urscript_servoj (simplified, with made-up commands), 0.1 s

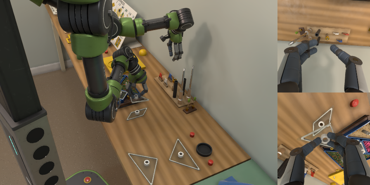R joints -37 0 99 -38 -96 -98, 427 -38 916, -2 3 -100, -64 77 3, 13, tips 0 -14 145, 12 17 146, -12 15 146. L joints -30 50 46 -38 -101 -85, 670 -53 1058, -1 -3 -100, 34 94 -3, 32, tips 0 25 146, 12 -24 147, -12 -24 146. Torso joints 758. Base. Camera -276 -827 1774, 53 58 -62, 74 -67 0
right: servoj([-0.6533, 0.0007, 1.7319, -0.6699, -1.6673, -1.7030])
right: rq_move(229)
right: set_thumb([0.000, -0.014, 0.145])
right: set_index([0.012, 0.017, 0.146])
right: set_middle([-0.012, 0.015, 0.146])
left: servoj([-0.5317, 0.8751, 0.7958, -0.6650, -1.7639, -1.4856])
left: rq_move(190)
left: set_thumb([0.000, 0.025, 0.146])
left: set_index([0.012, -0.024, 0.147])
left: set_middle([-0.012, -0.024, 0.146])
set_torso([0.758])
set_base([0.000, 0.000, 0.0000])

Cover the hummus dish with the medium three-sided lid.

right: servoj([-0.8381, 0.0241, 1.6966, -0.6648, -1.7142, -1.6258])
right: rq_move(255)
right: set_thumb([0.000, -0.002, 0.140])
right: set_index([0.012, 0.008, 0.144])
right: set_middle([-0.012, 0.005, 0.143])
left: servoj([-0.5316, 0.8746, 0.7966, -0.6647, -1.7634, -1.4859])
left: rq_move(189)
left: set_index([0.012, -0.025, 0.146])
set_base([0.000, 0.000, 0.0002])
